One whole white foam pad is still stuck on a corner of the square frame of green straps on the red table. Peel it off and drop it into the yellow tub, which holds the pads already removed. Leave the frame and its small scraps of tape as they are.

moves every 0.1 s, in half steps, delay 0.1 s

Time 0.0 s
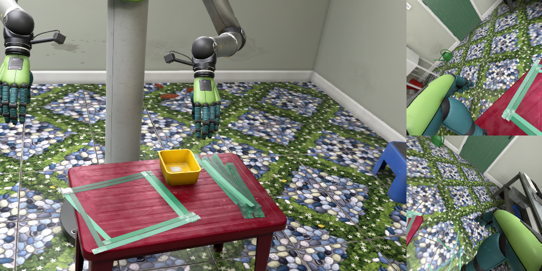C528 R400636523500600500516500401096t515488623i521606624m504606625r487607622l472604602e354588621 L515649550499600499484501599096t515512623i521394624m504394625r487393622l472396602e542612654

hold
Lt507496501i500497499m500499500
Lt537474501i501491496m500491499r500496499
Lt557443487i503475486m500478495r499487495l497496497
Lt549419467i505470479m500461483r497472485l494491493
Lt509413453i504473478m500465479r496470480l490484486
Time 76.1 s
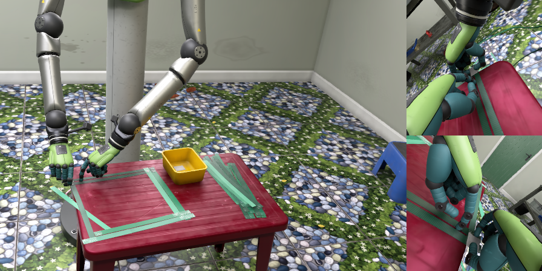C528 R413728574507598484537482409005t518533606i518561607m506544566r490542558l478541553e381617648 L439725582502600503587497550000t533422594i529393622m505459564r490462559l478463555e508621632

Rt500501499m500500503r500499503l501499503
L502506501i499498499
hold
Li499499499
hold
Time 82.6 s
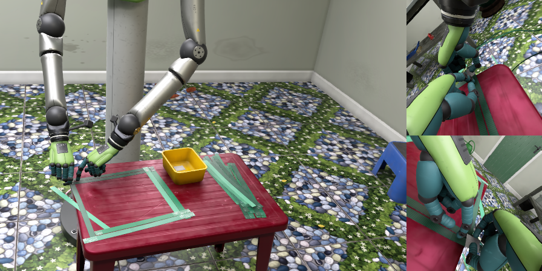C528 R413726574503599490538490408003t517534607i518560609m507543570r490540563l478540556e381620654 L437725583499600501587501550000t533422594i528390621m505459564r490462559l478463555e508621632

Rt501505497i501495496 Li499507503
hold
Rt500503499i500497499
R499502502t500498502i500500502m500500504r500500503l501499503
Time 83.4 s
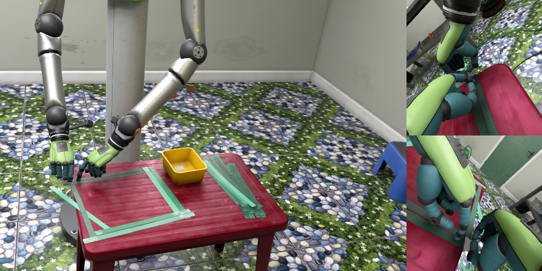C528 R414725573505599486537485408000t517538606i519553608m507543574r490540566l479539559e379620655 L437726583498600501586501550000t533422594i528391622m505459564r490462559l478463555e508621632

R494504500506500502500t500485501i498517500 L500506500
R494502500507500504500t500488500i499513500 L498498499
R496502501507500504500t499493499 L498492499
R496504501508500502500t500497499 L497492497
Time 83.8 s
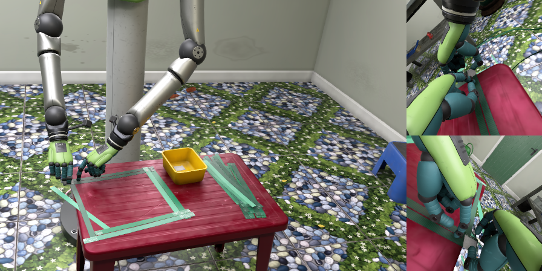C528 R413726573504599490538489408016t517525607i517569608m507543574r490540566l479539560e379620655 L437725583500600502587498550000t533422594i528393622m505459564r490462559l478463555e507622633

R492504498508500502500e509500496 L493494494i500498500
R494502500507500504500e512502503 L491500494i500495499
R495502503507500504500e508500500 L493504494
R494502500507500504500e505498495 L497510497
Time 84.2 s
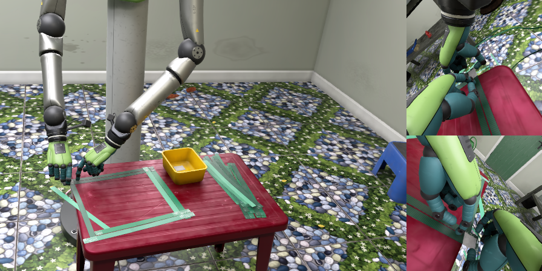C528 R412726574502600495538495408020t517523606i517572608m507543574r490540566l479539560e381620654 L435724582502600503587497550000t533422594i528393622m505459564r490462559l478463555e506622633

R496502501506500502500e506498493 L500512500
R498502499504500501500 L503512503i500499499
L505514503
L505512503i500502500
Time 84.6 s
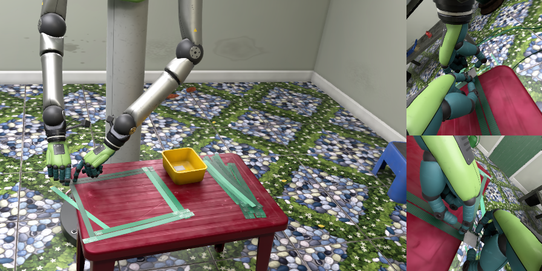C528 R411727574500600500538500407020t517522606i517572608m507543574r490540566l479539560e382619653 L435725582501600502586498550000t533422594i528388621m505459564r490462559l478463555e505622632

hold
L503510503i501503501
hold
L503508503
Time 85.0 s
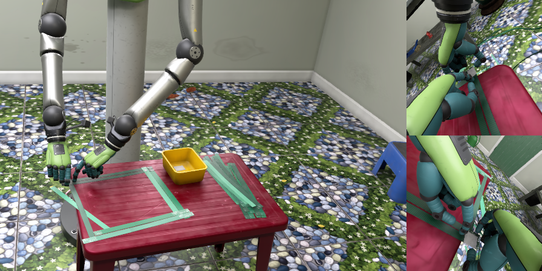C528 R410727574500600500538500407020t517522606i517572608m507543574r490540566l479539560e382619653 L435726582501600502586498550000t533422594i529386619m505459564r490462559l478463555e505622631

R500500500500498500500 L501504502i500504502
R502500501500496500500 L499498502
R502500501502496501500 L499494502i500505503
R504500501502496501500 L498490499i500506503
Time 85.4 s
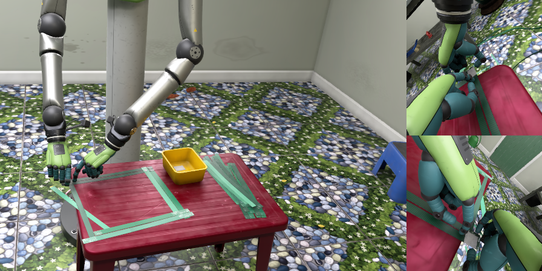C528 R411727574500600500539500408020t517522606i517572608m507543574r490540566l479539560e382619653 L435725582501600502587498550000t533422594i529388620m505459564r490462559l478463555e505622632

R504500501502496501500 L496488499504500493500i500506503
R502500501500496500500 L496486499505500489500i500501500
R502500501500496500500 L494486498503500488500i500497499
R502500501502496501500 L498492499503500490500
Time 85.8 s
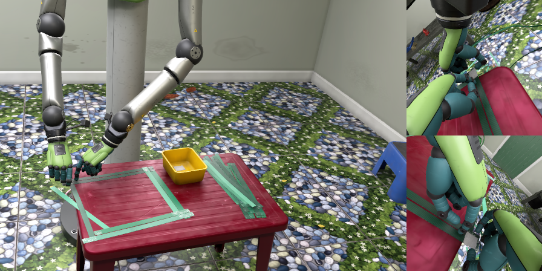C528 R411727574500600501542501409020t517522606i517572608m507543574r490540566l479539560e381619652 L434723582506600505586492550000t533422594i529394623m505459564r490462559l478463555e504622634

R502500501 L498500499502500494500
R502502501 L500508500
L502512501
R501502498 L502512501
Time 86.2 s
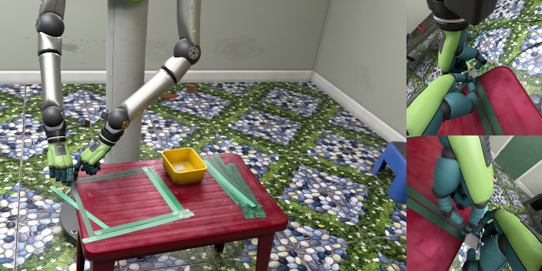C528 R412727575499600502544502410020t517522606i517572608m507543574r490540566l479539560e381618651 L434723582511599506586487550000t533422594i529390622m505459564r490462559l478463555e502622634

R500504500 L503512503
R500506500 L505514503i499500499
R500508500
R500508500 L505512503
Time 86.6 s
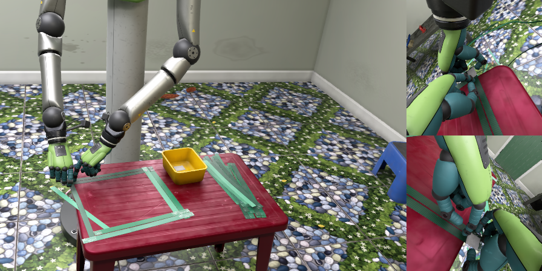C528 R412728575499600502544502410020t517522606i517572608m507543574r490540566l479539560e382618649 L434724582509599505586490550000t533422594i530388621m505459564r490462559l478463555e502622633

R500506500i499500500
R498506501
hold
Ri499501502
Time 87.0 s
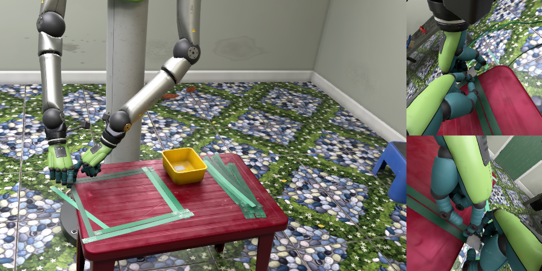C528 R412729574500600501544501410019t517522606i517571606m507543574r490540566l479539560e383617647 L434724582508600505586490550000t533422594i529387620m505459564r490462559l478463555e502622633

hold
Ri499502502 Li499503502
Ri499501502
R499500504t500503500i500499501l500500499 Li499504502
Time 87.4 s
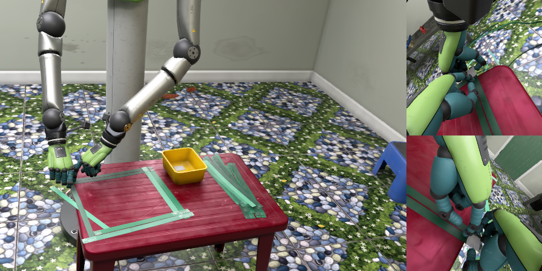C528 R412729574500600501544501410019t517522606i517570606m507543574r490540566l479539560e383617647 L434724582508600505586490550000t533422594i529387620m505459564r490462559l478463555e502622633

R497496505502498501500t500505499i500497500m500500497r500500497l501500498e480504511 Li498506503
R493494502t500506499i501495499l501500497e479502509 Li498507503
R492496500t500504499i501494498m500500497r500500497e488502505
R494500498t500504499i501495498m500500497r500500497l501500497e494500500 Li498507502
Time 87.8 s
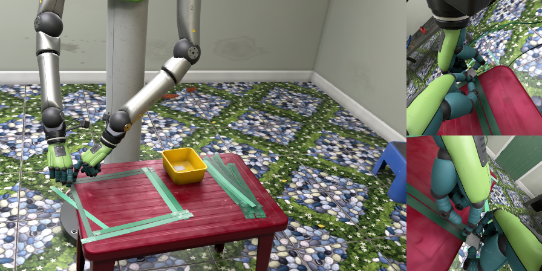C528 R411728574499600502544502410014t517527606i517569607m507543572r490540564l479539558e381617648 L434724582508600505586490550000t533422594i529387621m505459564r490462559l478463555e502622633

R493502496t500503499i500496499m500500497r500500497e498496493 Li498508502
R497504497t500497501i499502502m500500504r500500504l500500504e503496490 Li499507502
R500506500r500500503l500500503e507494489 Li499508503
R500506500r500500502e509494488
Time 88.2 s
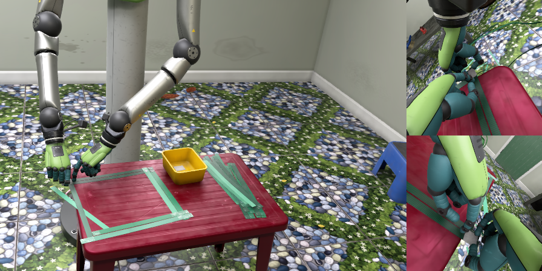C528 R410728574499600502544502410009t517530605i518564606m507543570r490540562l479539556e380617647 L434724582508600505586490550000t533422594i529388620m505459564r490462559l478463555e502622633

R498508501i499504502r500500502l500500501e509496490 Li498509503
Li498509503
Ri499505503
Ri499506503
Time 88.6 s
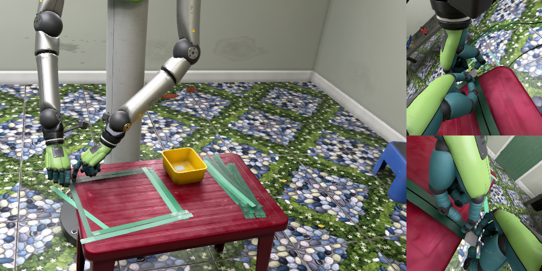C528 R410729574500600502544502410012t517526606i518565606m507543574r490540566l479539559e381616645 L434724582508600505586491550000t533422594i529389621m505459564r490462559l478463555e502622633

Rt500502500i499501503 Li498510504
Rt500505500i500498502
Ri500497502
R497506503501500502500t500504500i500497501
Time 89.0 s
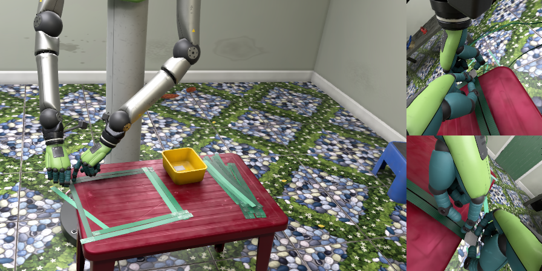C528 R410729574500600501544501410010t517528606i518564606m507543574r490540566l479539559e381616645 L434724582508600505586491550000t533422594i529389621m505459564r490462559l478463555e502622633

Rt500503500i500497501 L509512505
Ri500497501
Rt500502500i500497502 Li499509503
Rt500503500i500497502
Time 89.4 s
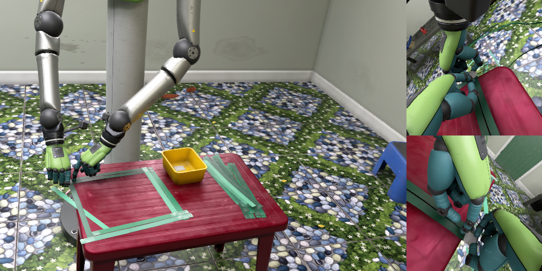C528 R410729573499600501544502410004t517533606i518561606m507543574r490540566l479539559e382616645 L434724582508600505586491550000t533422594i529389621m505459564r490462559l478463555e502622633

Ri500497501
R498506508t500503500i500496501
hold
Rt500503500i500496501
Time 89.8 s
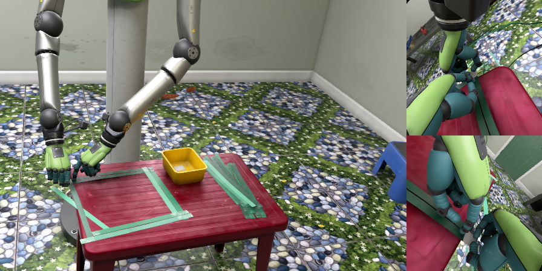C528 R410729573499600501544502410000t517536606i519557607m507543574r490540566l479539559e382615645 L434724582508600505586491550000t533422594i529389621m505459564r490462559l478463555e502622633

Ri500496501
Rt500502500 Li498509502
Rt500503500i500496501
Rt500504500 Li498510502
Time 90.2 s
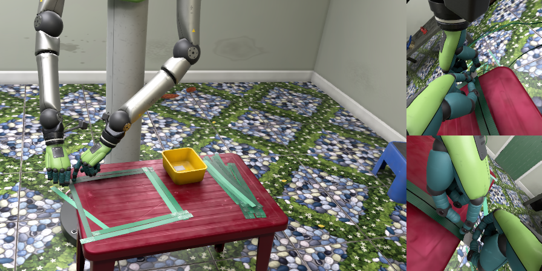C528 R410729573499600501544502410000t517539606i519554607m507543574r490540566l479539559e382615645 L434724582508600505586491550000t533422594i529389621m505459564r490462559l478463555e502622633

Rt500502500i500500501 Li498510503
Rt500502498i500498499m500500499r500500499 Li498511503
Rt501502498m500500497r500500497l500501498 Li498510503
hold
